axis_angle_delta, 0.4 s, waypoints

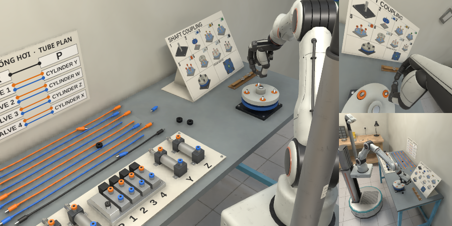R 679 -371 113, 2 0 -100, 97 -24 2, 6, tips 24 45 154, 26 83 156, 9 63 93, -14 59 83, -31 58 75. Base. Camera -376 626 880, 73 -39 -56, -50 -87 -4

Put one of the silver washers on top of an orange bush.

position: -8.9 -0.5 1.0; rotation: 0.45 0.87 0.20 0.9; gripper: 0.0; thumb: 0.0 0.3 -0.1; index: 0.1 -0.3 -0.2; middle: 0.0 0.0 0.2; ring: 0.0 0.0 0.2; little: 0.1 -0.1 0.2
base: 0.0 0.0 0.0
